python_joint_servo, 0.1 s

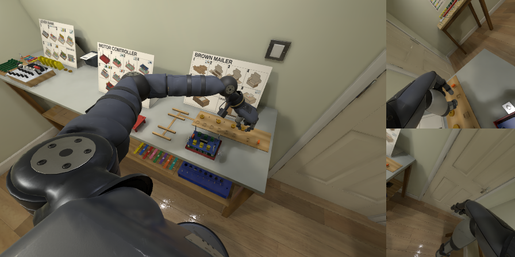R joints -8 65 54 127 79 -105 16, 358 -452 331, 0 0 -100, 100 0 0, 96, tips 15 -12 123, 21 106 124, 4 106 125, -13 107 122, -28 104 102. L joints 73 44 -82 91 94 -50 -39, 573 131 119, 13 2 -99, -24 97 -1, 4, tips 15 -33 124, 15 -61 125, 7 -43 74, -10 -40 66, -21 -39 60. Torso joints 735. Base. Head 38 50. Camera 111 48 622, 50 40 -77, 62 -78 0
right.servo_j([-0.142, 1.127, 0.939, 2.214, 1.378, -1.832, 0.277])
right.gripper.move(0.096)
right.move_thumb(0.015, -0.012, 0.123)
right.move_index(0.021, 0.106, 0.124)
right.move_middle(0.004, 0.106, 0.125)
right.move_ring(-0.013, 0.107, 0.122)
right.move_little(-0.028, 0.104, 0.102)
left.servo_j([1.266, 0.772, -1.440, 1.585, 1.635, -0.876, -0.682])
left.gripper.move(0.004)
left.move_thumb(0.015, -0.033, 0.124)
left.move_index(0.015, -0.061, 0.125)
left.move_middle(0.007, -0.043, 0.074)
left.move_ring(-0.010, -0.040, 0.066)
left.move_little(-0.021, -0.039, 0.060)
torso.move(0.735)
base.move(0.000, 0.000, 0.000)
head.move(0.670, 0.880)

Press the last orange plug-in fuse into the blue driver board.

right.servo_j([-0.142, 1.128, 0.939, 2.213, 1.379, -1.832, 0.277])
left.servo_j([1.280, 0.619, -1.437, 1.442, 1.609, -0.877, -0.680])
left.move_thumb(0.015, -0.034, 0.124)
left.move_middle(0.006, -0.043, 0.073)
left.move_ring(-0.010, -0.040, 0.065)
head.move(0.667, 0.880)
